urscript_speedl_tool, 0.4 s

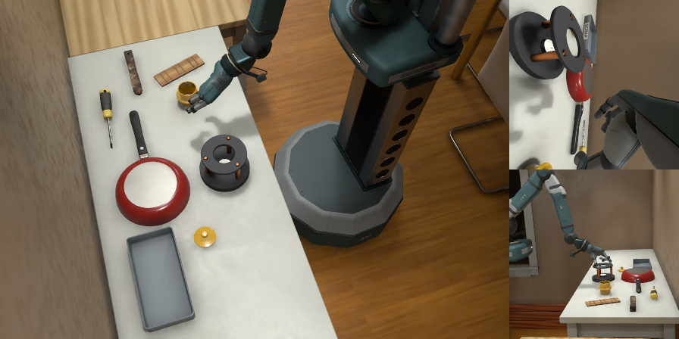R -143 1167 895, -59 77 24, -47 -9 -88, 42, tips 15 8 119, 15 86 120, 6 44 74. Base. Camera 1293, 1 87 50, 100 -2 0

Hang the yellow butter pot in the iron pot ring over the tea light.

speedl(in_tool([-0.054, -0.132, 0.111, 0.08, -0.58, -0.16]), a=5)
rq_move(142)
set_thumb([0.000, 0.000, 0.000])
set_index([0.000, 0.000, 0.000])
set_middle([0.000, 0.000, 0.000])
set_base([0.000, 0.000, 0.000])
